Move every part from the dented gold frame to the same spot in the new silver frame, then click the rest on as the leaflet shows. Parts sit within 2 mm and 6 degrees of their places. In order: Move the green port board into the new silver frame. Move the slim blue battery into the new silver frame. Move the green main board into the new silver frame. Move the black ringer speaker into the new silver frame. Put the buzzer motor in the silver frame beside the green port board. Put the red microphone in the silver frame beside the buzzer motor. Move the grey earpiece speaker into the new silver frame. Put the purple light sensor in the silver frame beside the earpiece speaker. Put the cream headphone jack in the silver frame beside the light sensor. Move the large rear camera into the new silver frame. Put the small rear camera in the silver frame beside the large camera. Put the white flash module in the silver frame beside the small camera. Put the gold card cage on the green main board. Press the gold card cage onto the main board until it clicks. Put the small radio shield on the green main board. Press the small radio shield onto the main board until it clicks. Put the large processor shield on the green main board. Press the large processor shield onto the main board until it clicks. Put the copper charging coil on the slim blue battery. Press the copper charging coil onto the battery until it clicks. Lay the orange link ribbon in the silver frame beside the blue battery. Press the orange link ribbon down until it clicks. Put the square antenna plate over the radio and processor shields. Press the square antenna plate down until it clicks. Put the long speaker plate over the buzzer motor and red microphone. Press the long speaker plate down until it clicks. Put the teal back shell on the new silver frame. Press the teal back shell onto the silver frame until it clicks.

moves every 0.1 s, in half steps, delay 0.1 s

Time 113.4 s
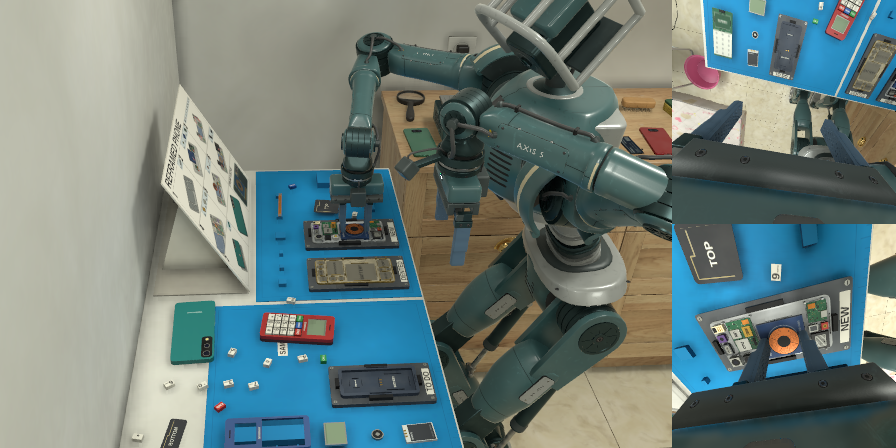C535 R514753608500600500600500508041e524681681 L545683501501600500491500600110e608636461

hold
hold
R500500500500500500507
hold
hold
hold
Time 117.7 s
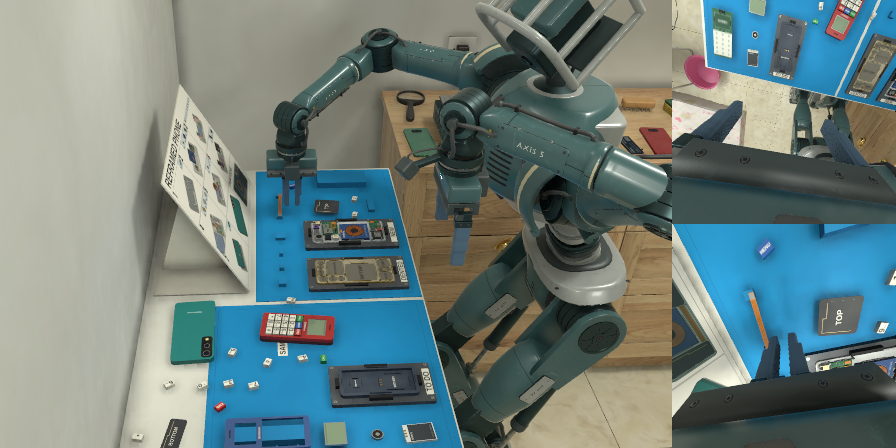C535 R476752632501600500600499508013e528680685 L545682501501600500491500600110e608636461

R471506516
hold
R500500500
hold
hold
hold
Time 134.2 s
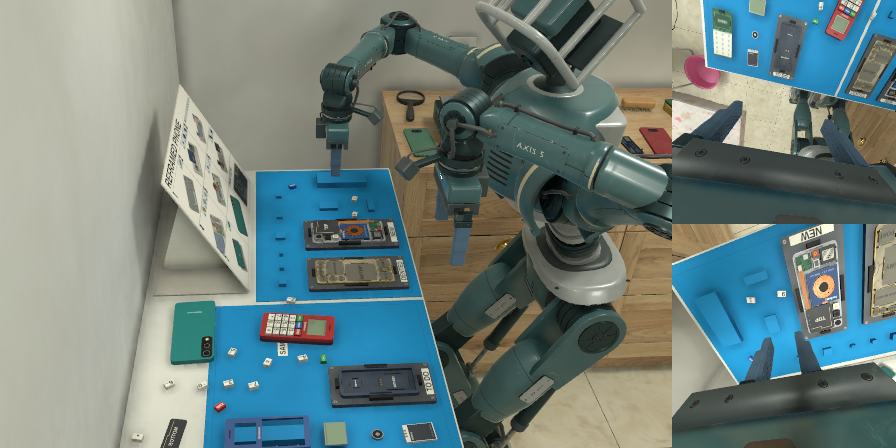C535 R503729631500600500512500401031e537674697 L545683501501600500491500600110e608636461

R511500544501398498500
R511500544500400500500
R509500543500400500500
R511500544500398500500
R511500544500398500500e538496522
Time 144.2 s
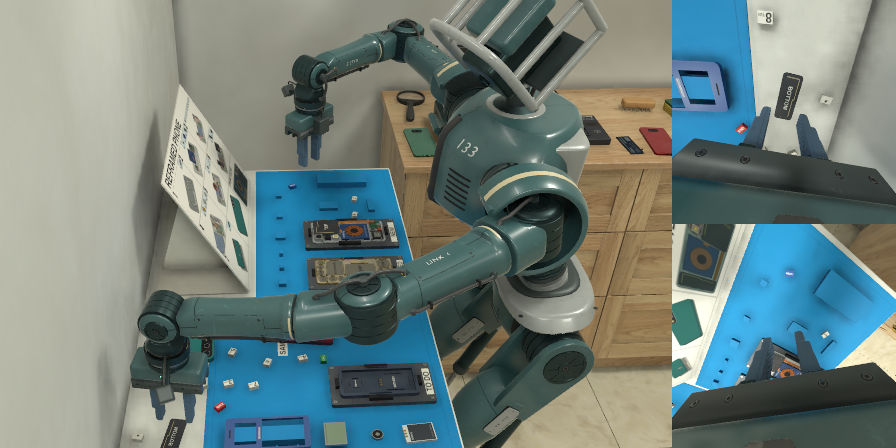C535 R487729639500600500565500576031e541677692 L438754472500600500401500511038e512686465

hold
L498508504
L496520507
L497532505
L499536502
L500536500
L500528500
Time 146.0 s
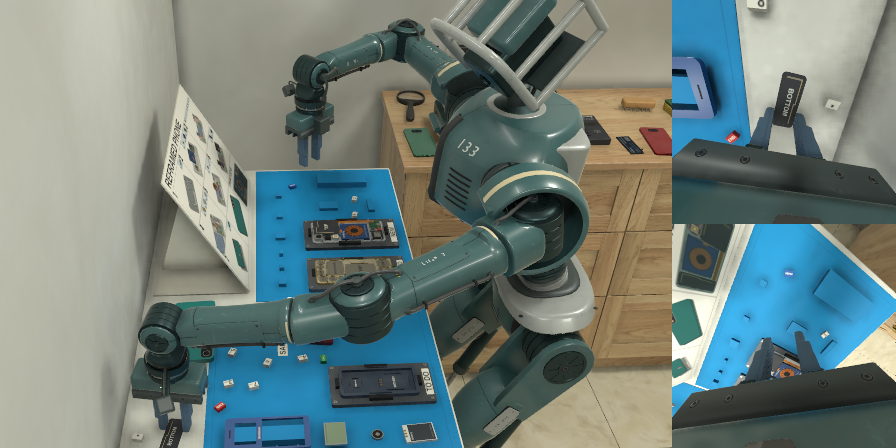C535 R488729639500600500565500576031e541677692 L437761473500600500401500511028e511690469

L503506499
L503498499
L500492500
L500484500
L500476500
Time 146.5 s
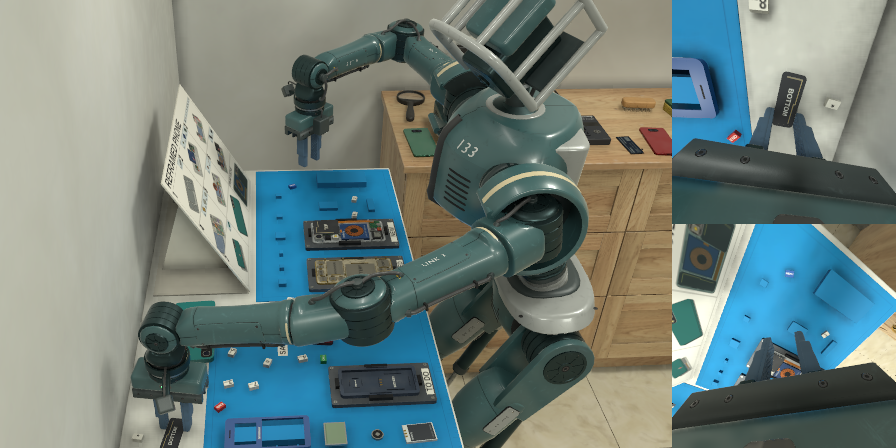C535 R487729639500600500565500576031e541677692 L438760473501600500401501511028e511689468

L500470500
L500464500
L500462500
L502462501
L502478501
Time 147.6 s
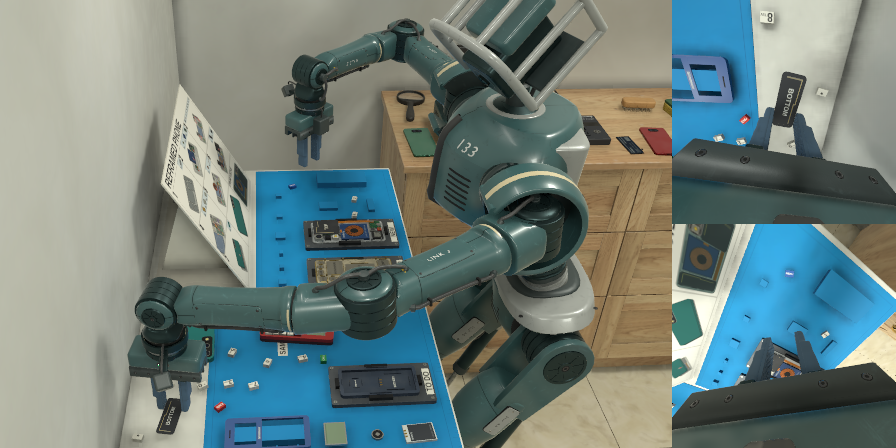C535 R487729639500600500565500576031e541677692 L438748473500600500401500511028e512683465

L526454532500498500500
L543460555
L557472576501496498500
L568486593501496498500
L575496601500494500500
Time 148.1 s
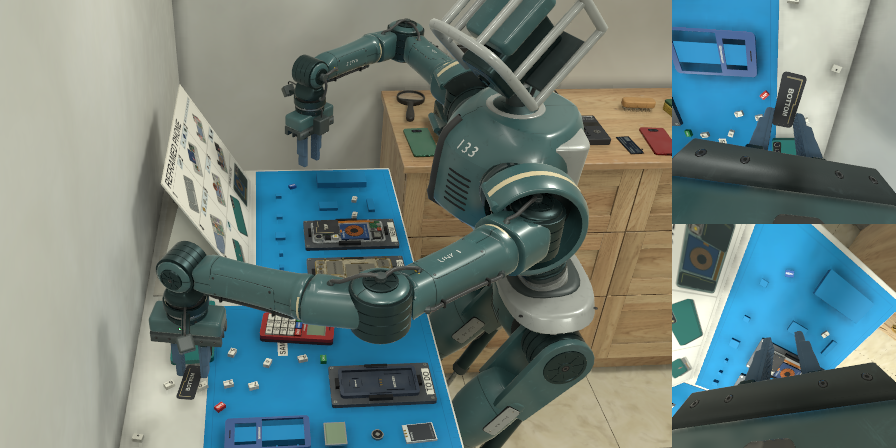C535 R487729639500600500565500576031e541677692 L446738485500600500400500509028e517678457

L579502603500494500500
L578502605501494498500
L578502605e489494512
L578502605499496497500
L578502605498494499500
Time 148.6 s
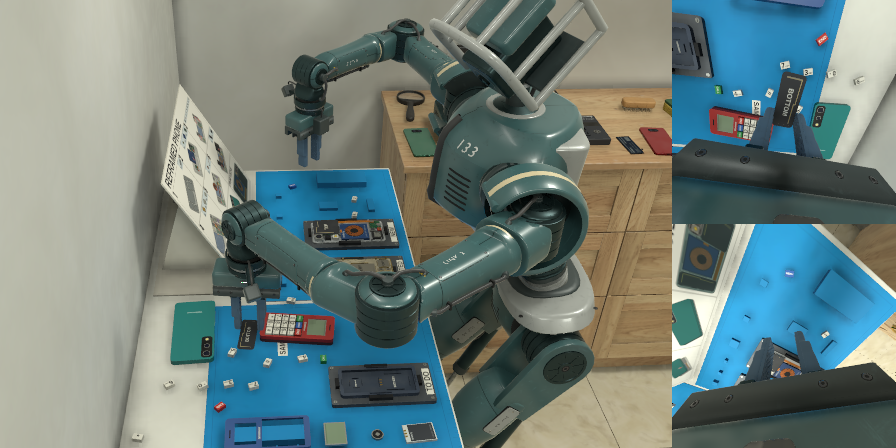C535 R487729639500600500565500576031e541676692 L468737513500600500400500504028e518678456

L577502607500494500500
L578502605
L576500604501496498500
L576500604501494498500
L576500604500494500500
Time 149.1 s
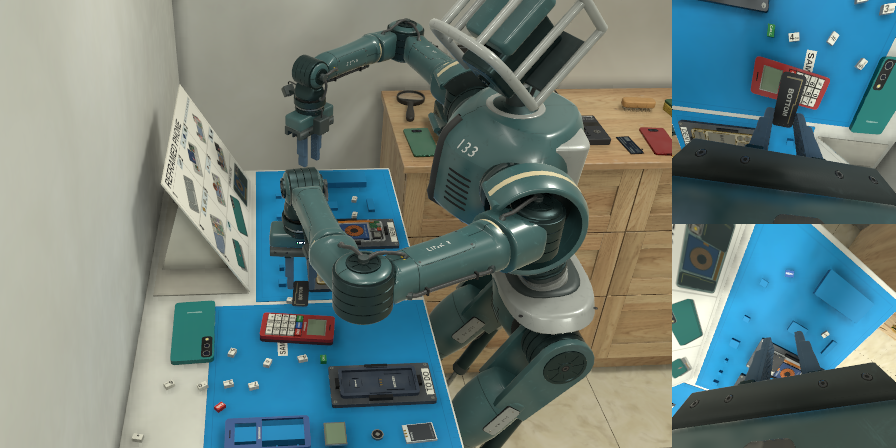C535 R487729639500600500565500576031e541676692 L489737541500600500400500500028e510678469

L578500605500494500500
L578502605500494500500
L577502602
L575502601502496501500
L569504596503494499500
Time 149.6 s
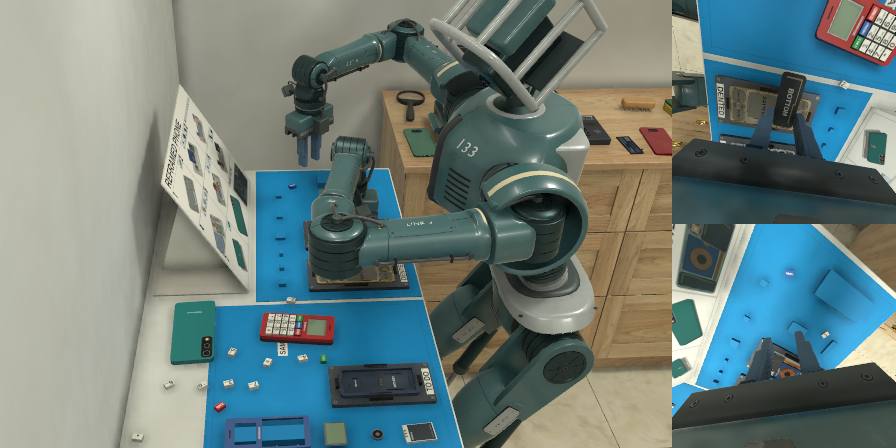C535 R487729639500600500565500576031e541676692 L511737570500600499400500495028e501679495

L561510585501494498500
L546510563
L532508542
L517504520502500501500
L503502506
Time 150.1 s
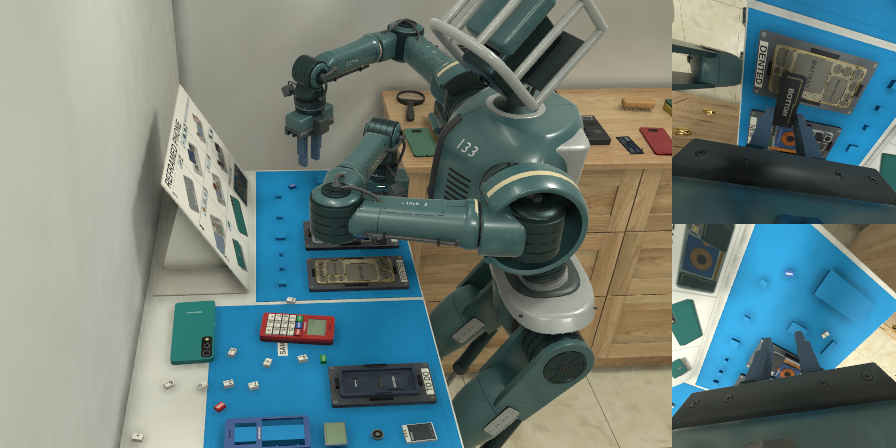C535 R487729639500600500565500576031e541676692 L526739590500600500400500492028e502681518

hold
hold
B500499500
B499496500
B499489500
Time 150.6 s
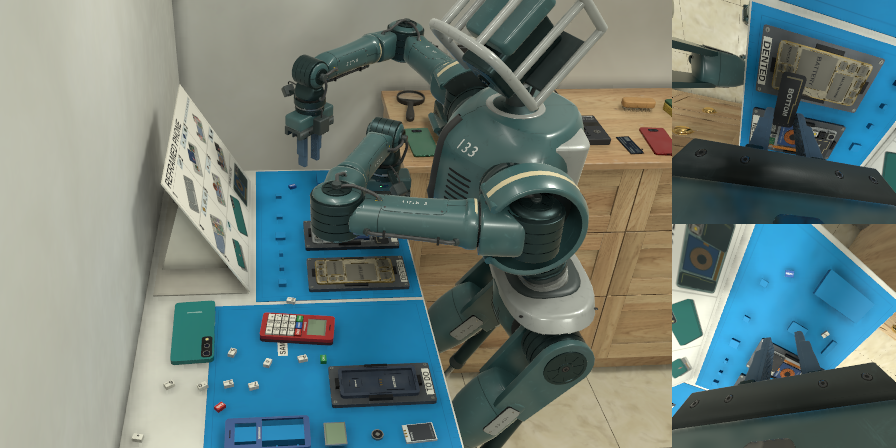C535 R487729639500600500565500576031e541676692 L526739591500600500400500492028e502681519

B499481500
B499475500
B499471500
B499469500
B499469500
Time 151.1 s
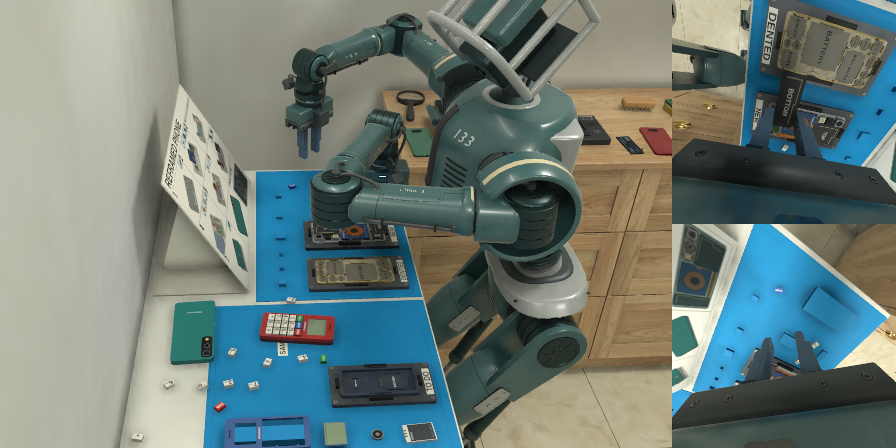C535 R487729650500600500565500576031e541676703 L526739601500600500400500492028e501681529

B499471500
B499475500
B499480500
B500487500
hold
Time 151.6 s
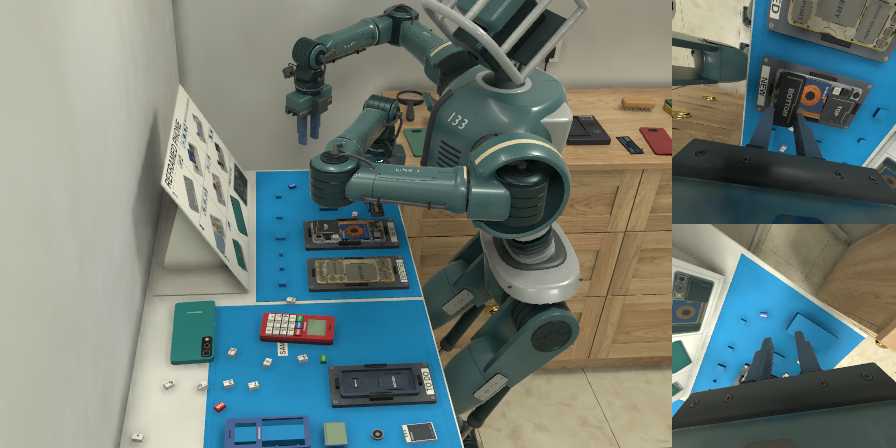C535 R486729665500600500565500576031e540676717 L525739616500600500400500492028e501681544

hold
hold
hold
hold
hold
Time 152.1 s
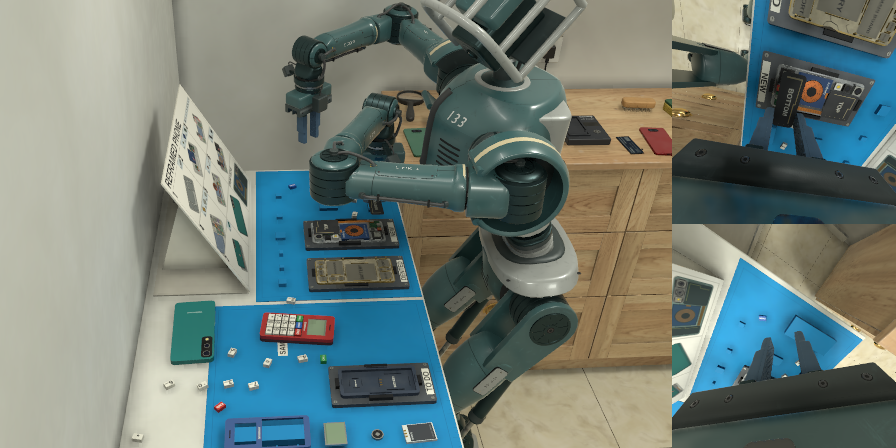C535 R486729666500600500565500576031e540676719 L525739617500600500400500492028e501681545

hold
L500512500
L499528497
L497542496500498500500
L497550496
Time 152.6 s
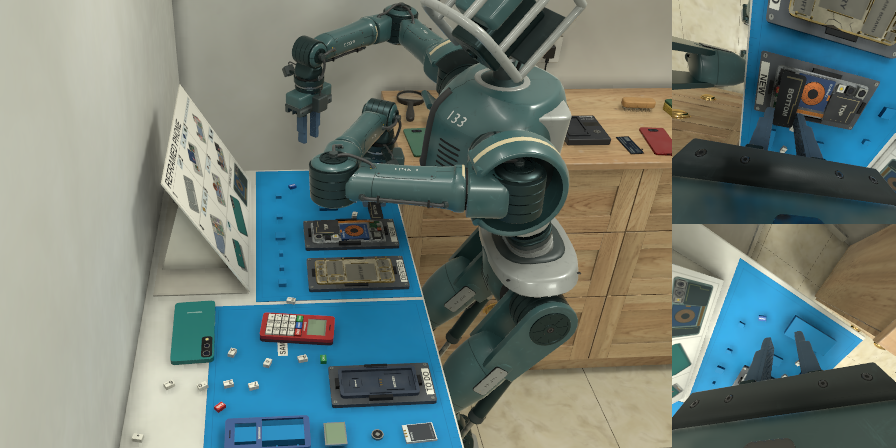C535 R486729666500600500565500576031e540676719 L525743617500600500400500492028e501682545

L497546496
L499534497
L500516500
L500506500
L500500500
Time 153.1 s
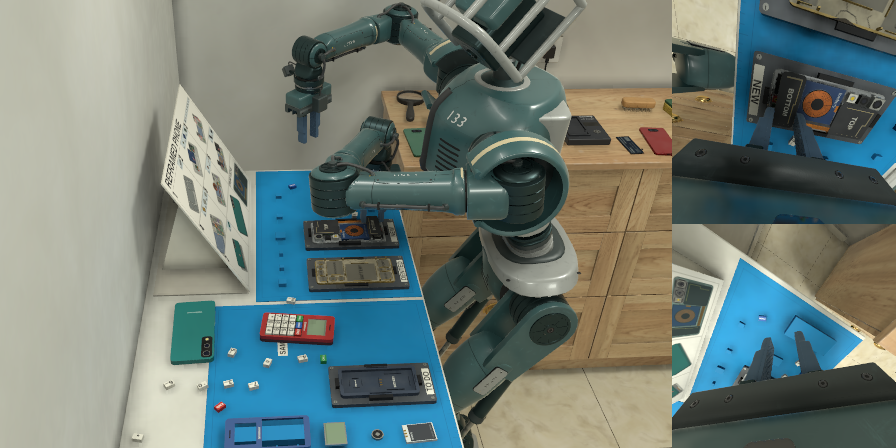C535 R486729666500600500565500576031e540676719 L525752616500600500400500491028e501687545

hold
hold
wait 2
L506502506
L510504510501502498500
L510506507
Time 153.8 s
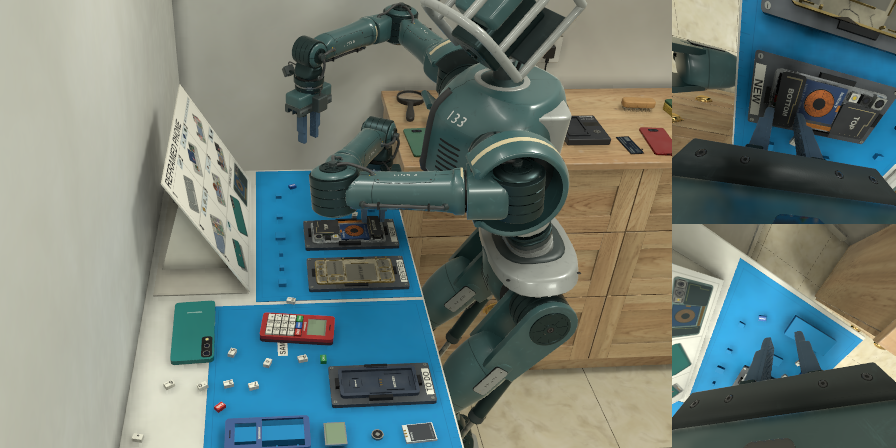C535 R486729666500600500565500576031e540676719 L526752617500600501400500491028e501687545

L504506502
L500508500
L498508499
L500506500
hold
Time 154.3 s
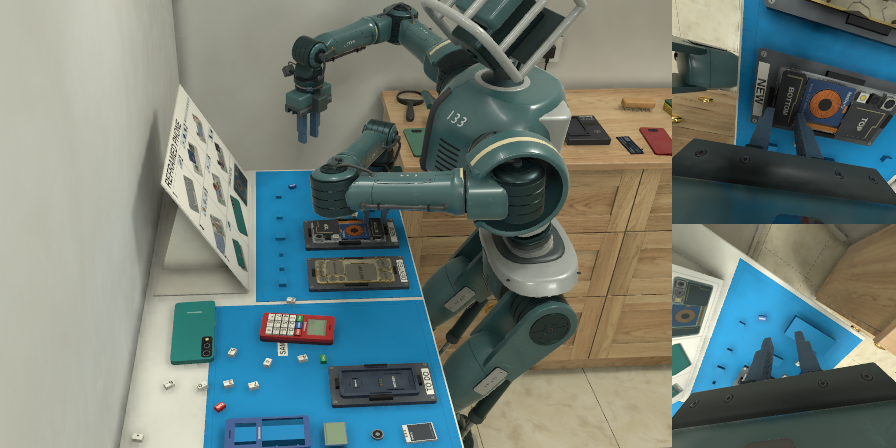C535 R486729666500600500565500576031e540676719 L526754618501600501400501492028e502688546

hold
hold
L498500499500500500504
hold
L500500500
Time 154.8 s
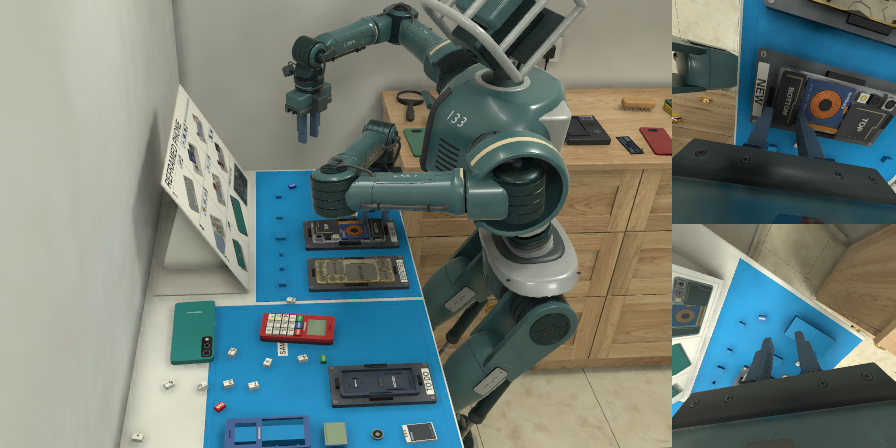C535 R486729666500600500565500576031e540676719 L526754618501600501400501492032e502689546

hold
L500496500
L500490500
L499488497
L500490491
L501494485500500500468
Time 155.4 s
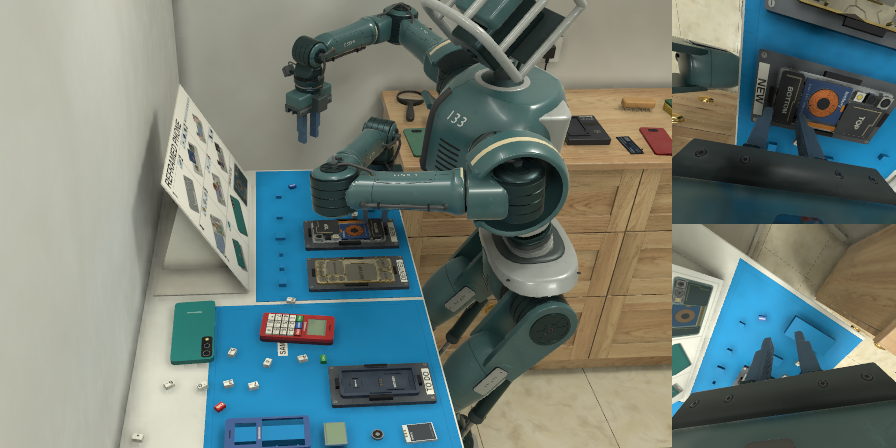C535 R486729666500600500565500576031e540676719 L526752617501600501400501492032e501688546

L504498480
L502502479
L500504482
L501506489
L500510496
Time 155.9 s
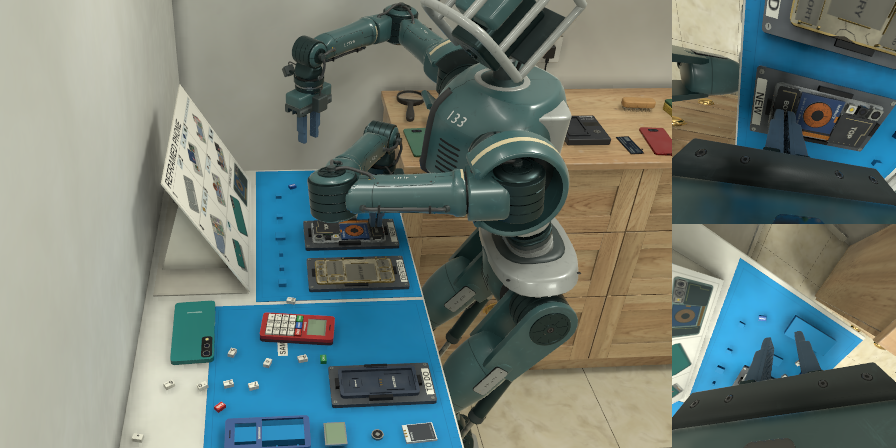C535 R486729666500600500565500576031e540676719 L527752612501600501400501492000e501687541

L501520498
L500532500
L500536500
hold
L501526498
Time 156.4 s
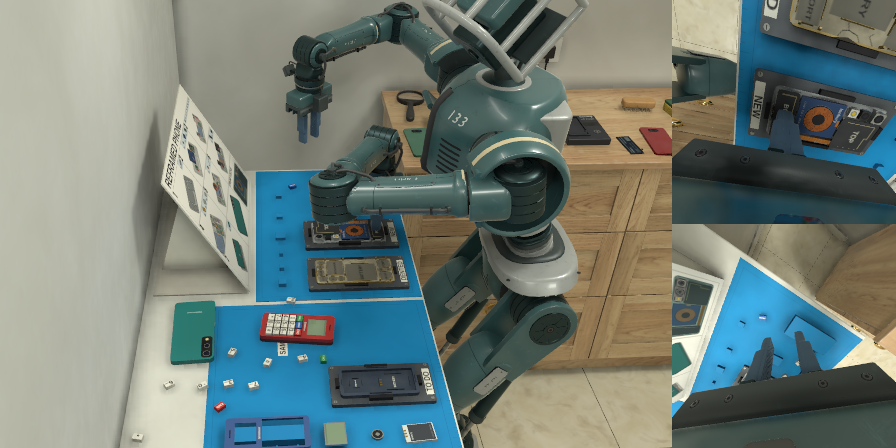C535 R486728665500600500565500576031e540676719 L527754612500600501400500492000e501688541

L501510498
L501502498
hold
hold
hold
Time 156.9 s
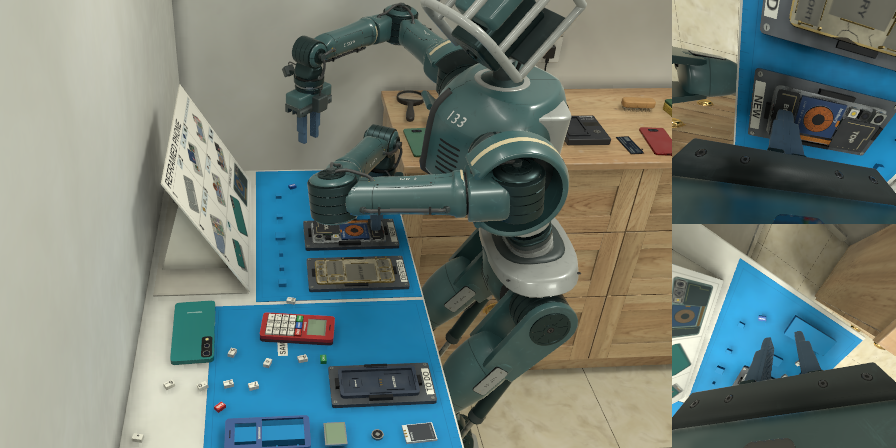C535 R486729666500600500565500576031e540677719 L527754612501600501400501492000e501688541

hold
L502490501
L502476496500498500500
L498460478500488500500
L492452455500474500540
L486458425500458500540
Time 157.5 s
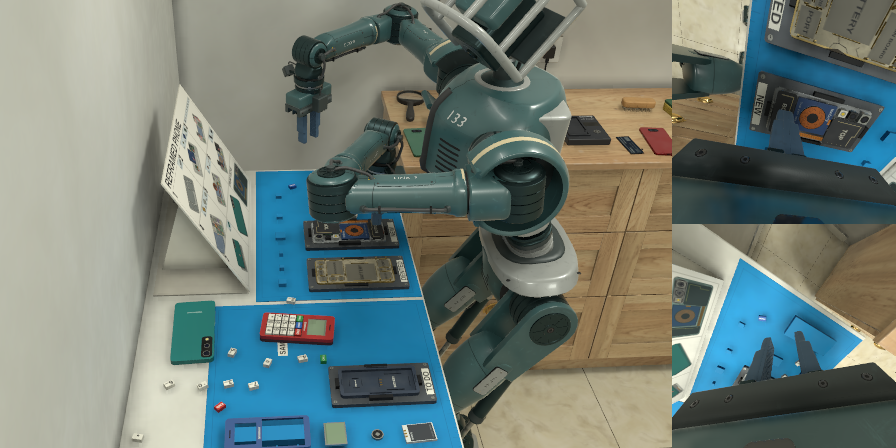C535 R486729666500600500565500576031e540677719 L526748609501600501401501485000e500686539

L480470401500442500540
L472484386500430500540
L464494379500422500540
L459500381498420499540
L454502387498420499540
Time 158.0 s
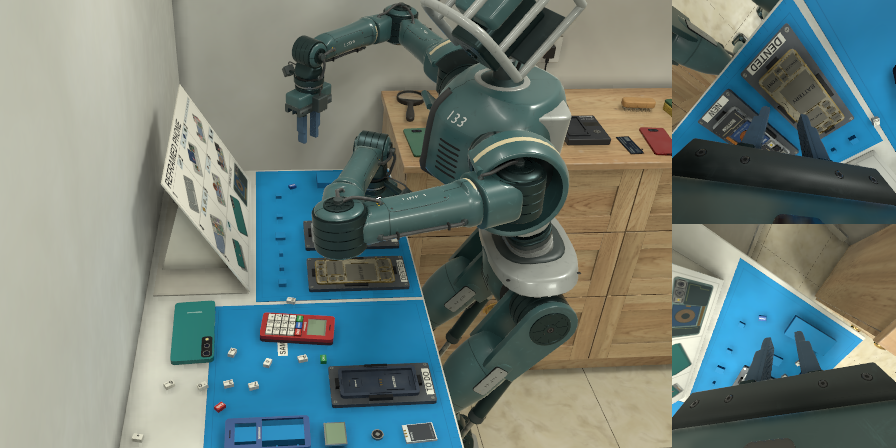C535 R486729666500600500565500576031e540676719 L519742580500600502428501431044e503682509

L446500397500420500539
L440500405500420500500
L434500411498420499500
L429500417498420499500
L422500425499420502500
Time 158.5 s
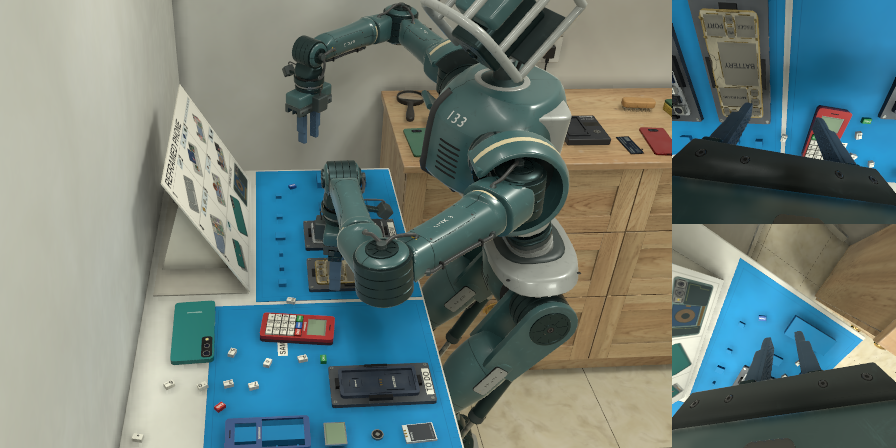C535 R486729666500600500565500576031e540676719 L502742553500600501496501400088e519682481

L416500433499420502500
L411500442500420500500e509494491
L406500448500420500500e496492503
L399500456500420500500
L393498463500420500500
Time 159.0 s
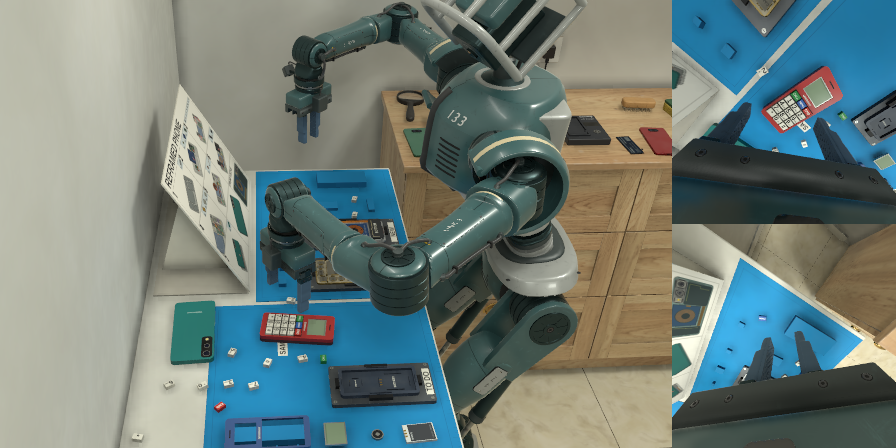C535 R486729666500600500565500576031e540676719 L478743536500600501567501426088e524681475

L386498471499422502500
L383502477499422502500
L386520485499428502500
L395540494499436502500
L419546500499452502500
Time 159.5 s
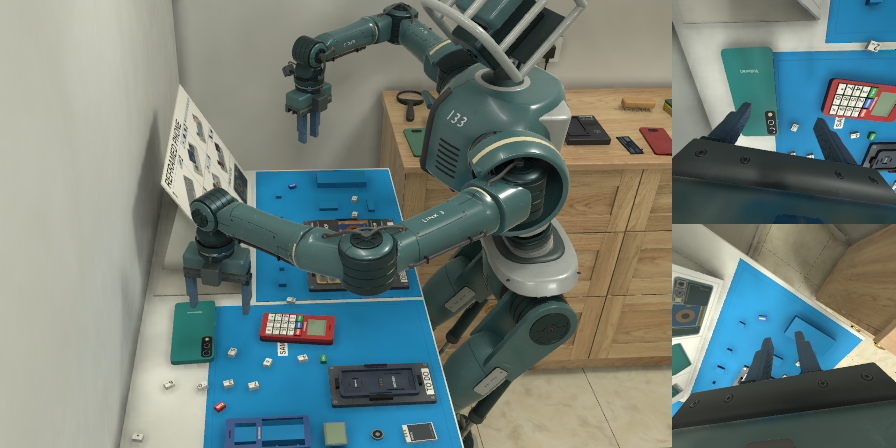C535 R486729666500600500565500576031e540676719 L447745529500600500599500489088e513683488

L444538502499468502500
L471520503499484502500
hold
L499500502
hold
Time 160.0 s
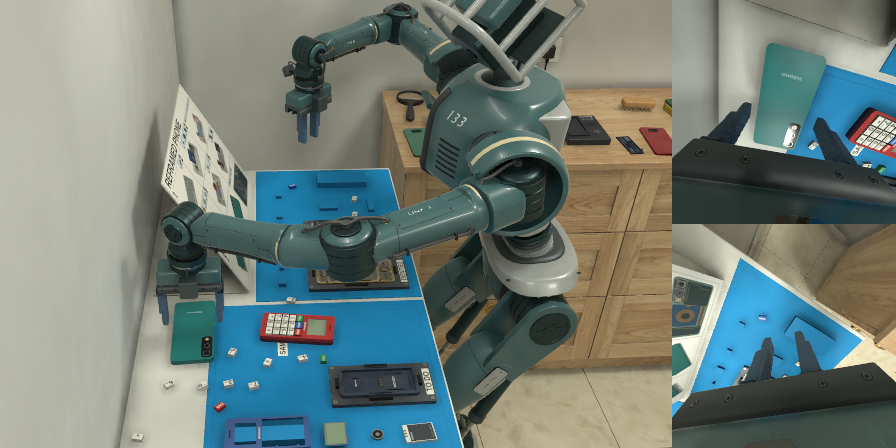C535 R486729666500600500565500576031e540676719 L437752529500600500599500510088e506687501

hold
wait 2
L499508502
L498518504
L498530504
L499534502
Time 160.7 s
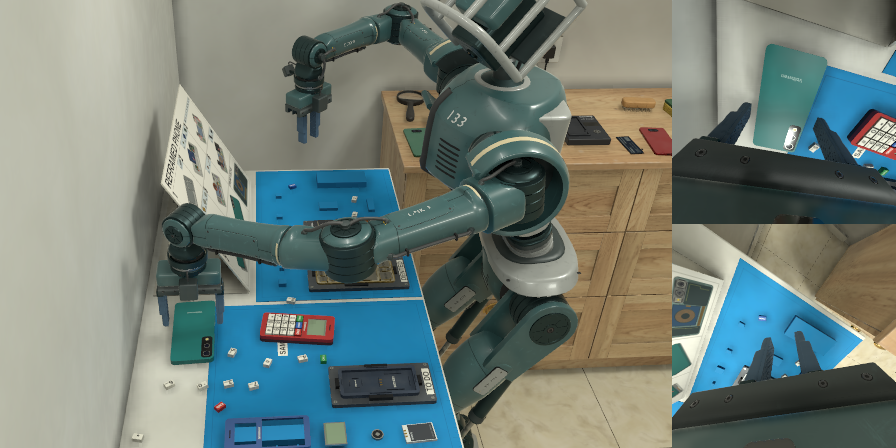C535 R486729666500600500565500576031e540676719 L437754530499600500599501510088e506687501

L500526500
L500512500
hold
hold
hold
